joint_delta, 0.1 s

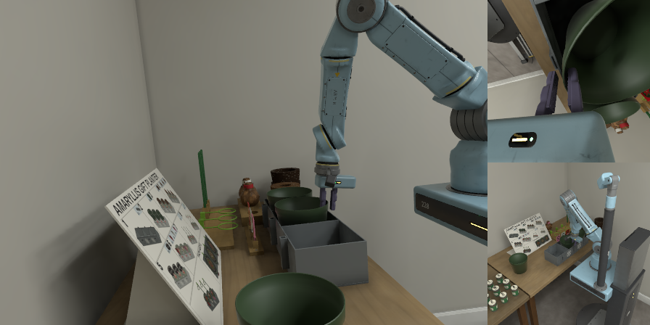R joints -6 43 -34 134 82 29 -24, 426 -130 115, 13 0 -99, 99 1 13, 17. Torso joints 582. Base. Camera 688 748 369, -5 -99 -12, -99 6 -9

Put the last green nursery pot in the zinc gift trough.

R497495497498483500517500
